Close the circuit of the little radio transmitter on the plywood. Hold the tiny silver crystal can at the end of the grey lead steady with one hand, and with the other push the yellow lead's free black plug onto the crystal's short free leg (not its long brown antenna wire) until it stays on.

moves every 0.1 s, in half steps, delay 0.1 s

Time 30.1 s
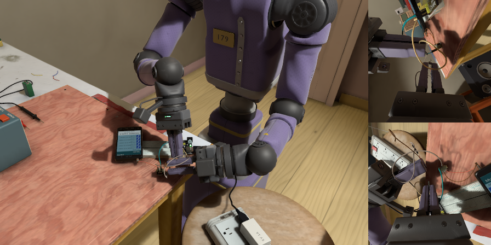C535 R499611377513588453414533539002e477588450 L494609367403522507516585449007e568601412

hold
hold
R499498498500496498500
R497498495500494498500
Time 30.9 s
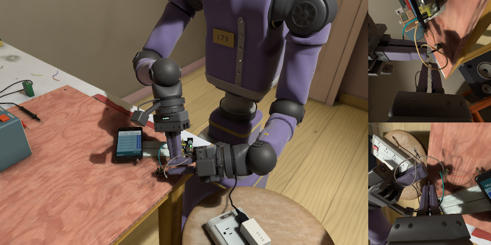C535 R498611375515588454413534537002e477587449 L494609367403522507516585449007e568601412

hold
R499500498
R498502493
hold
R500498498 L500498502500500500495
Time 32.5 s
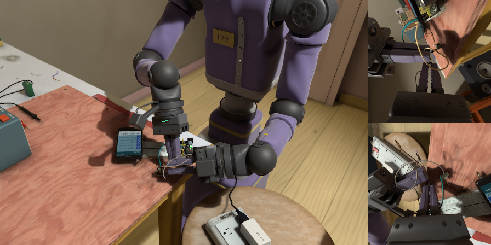C535 R497611374515588454413534537002e477587447 L494609366403523507516585449006e568601412

hold
R501498502500500500510
R501498502500500500508
hold
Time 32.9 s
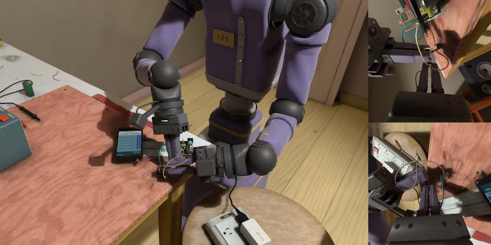C535 R497611374515588454413534537002e477587447 L494609367403523507516585449006e568601412

hold
hold
hold
R499492506
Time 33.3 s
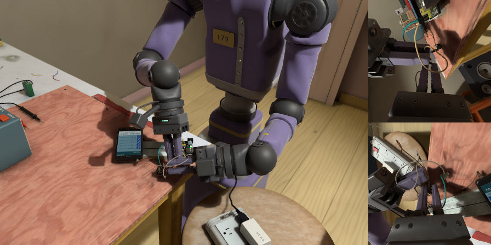C535 R498611374515588454413534537009e477587447 L494609367403523507516585449006e568601412

R498484510
R496474516
R493464521
R485458525 L500500502499502498500
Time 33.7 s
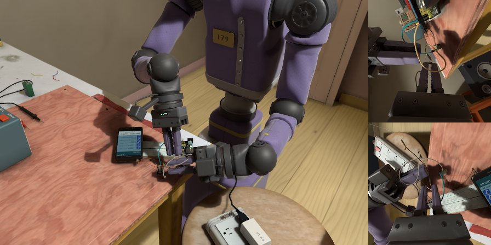C535 R496606377515588454413534537009e475586448 L494609367403523507516585449006e568601412

R475458527500500500515 L500502502498506491500
R458460528 L497506503496514484500
R443462529500500500530 L495510505495520478500
R437464527 L497512503494522476500
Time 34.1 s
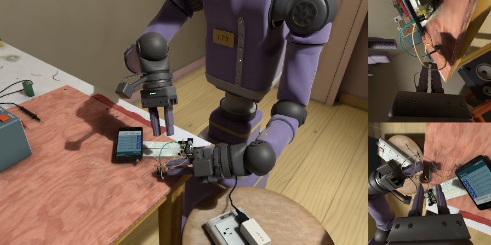C535 R488597383515587454413534537037e468582452 L493610367407533516520581445006e568599406

R442466526 L497512503492522473500
R457474522 L497512505495522472500
R472484513 L497512503494522474500e473480460
R488492507 L498510501494522474500e470480464
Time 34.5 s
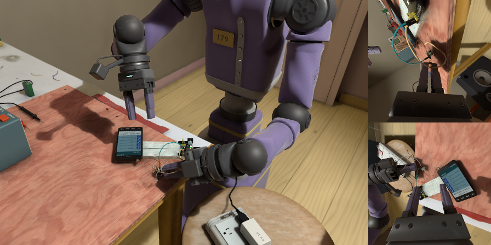C535 R477591387515587454413534537040e463579456 L492613367420552529525574438006e565596398

L497510503494522476500e472478464
L500506502494516482500
L501502502497508489500
L501500502500504494500
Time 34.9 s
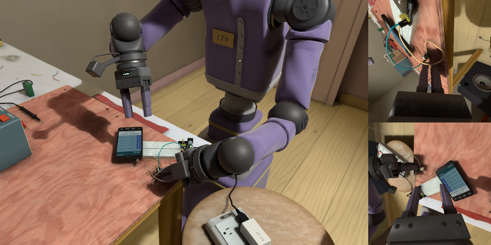C535 R477591387515588454413534537040e463579456 L491615368432564536528568432006e561592392

L501498502
hold
hold
L501500502500500502510
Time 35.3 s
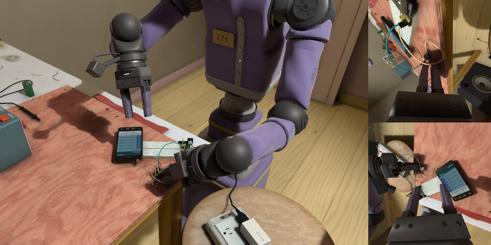C535 R477591387515588454413534537040e463579456 L491615368433565536528568432006e561592392

R500498502 L501500502500500502506
L501498502
hold
hold
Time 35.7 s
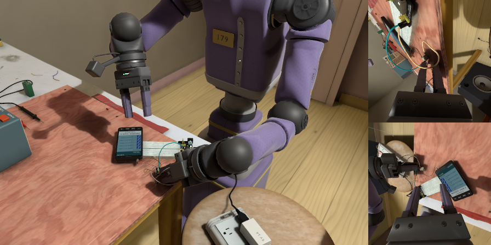C535 R477591387515588454413534537040e463578456 L491615368432564536527568432012e561592392

hold
L504498499
L507498496
L513498491
L519498488
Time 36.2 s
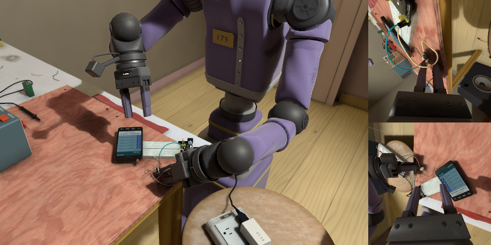C535 R477591387515588454413534537040e463578456 L492615367432564536527568432012e562592391

L522498485
L523496483
L526496480
L531494477
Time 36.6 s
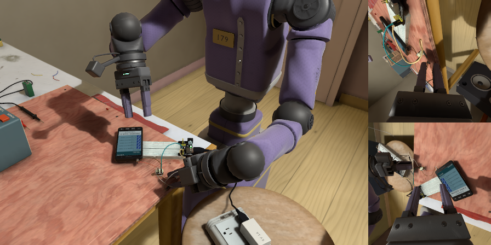C535 R477591387515588454413534537040e463578456 L497615363432564536527568432012e564591389

L535492474
L538490471500500500506
L541478469
L541468467498500500518
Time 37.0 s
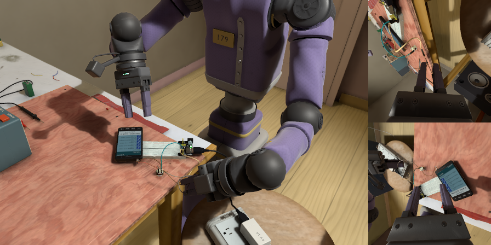C535 R477591387515588454413534537040e463578456 L505613356432564537527568432017e568588385

L539460467
L537456468500500500500
L529464476
L518476486
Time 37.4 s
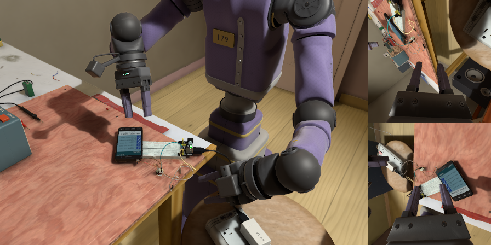C535 R477591387515588454413534537040e463578456 L513605348432564536527567431030e571584380

L507488496
hold
hold
hold
hold
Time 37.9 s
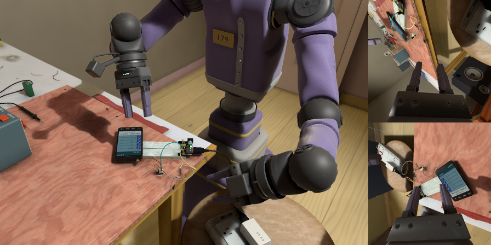C535 R477591387515588454413534537040e463578456 L515603347432564536527568432030e572583379

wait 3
L496500507504498501500
L491502512508498502485
L481506520514496503500
L473508526519494505477
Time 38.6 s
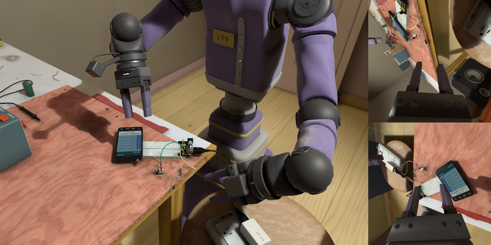C535 R477591387515588454413534537040e463578456 L512604349431561539528572437019e570584380

L470508529523492506500
L470510529524492504494e471510515
L467516533517494504500
L463522538510496502500
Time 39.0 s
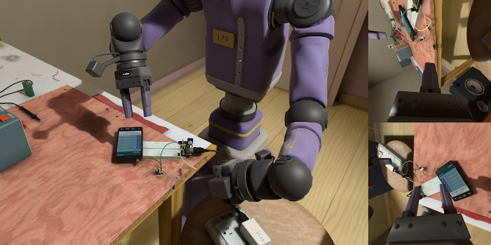C535 R477591387515588454413534537040e463578456 L505607355427551544528582451000e566587384

L465526539e468516527
L467526539499500498500e464516530
L470524536498500493500e464512528
L473520532496500491500e465510526
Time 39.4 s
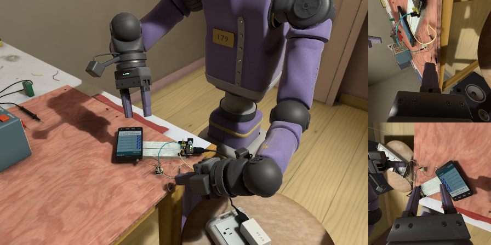C535 R477591387515588454413534537040e463578456 L497613363427553544530582452000e559591391

L476514529494500492500e467506525
L479510526495500495500e470502519
L482506520497500497500e476500514
L483502516e479498509
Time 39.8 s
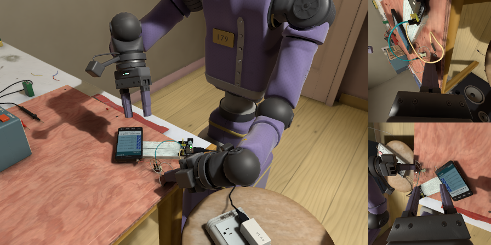C535 R477591387515588454413534537040e463578456 L493616368430557543534579449000e555593396

L486500515e482498508
L488500515e484498506
L491498512
L496498509
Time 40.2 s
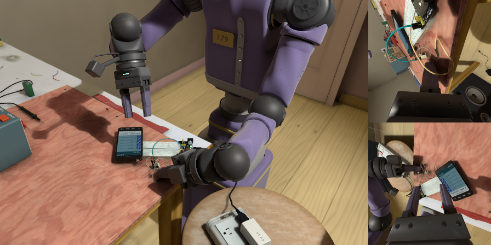C535 R477591387515588454413534537040e463578456 L489616371430557542534579449000e551593399

L499498504
hold
hold
hold
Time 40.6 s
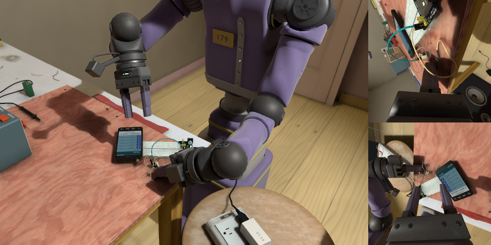C535 R477591387515588454413534537040e463578456 L488616371430557542534579449000e551593400

hold
hold
L504498501
hold
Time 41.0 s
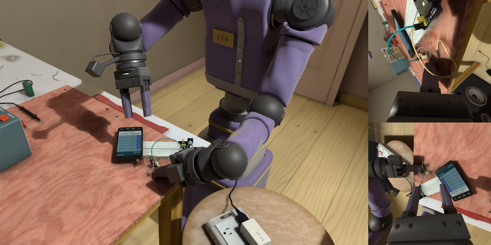C535 R477591387515588454413534537040e463578456 L489616371430557542534579449000e551593400

hold
hold
L504498499
L509498496
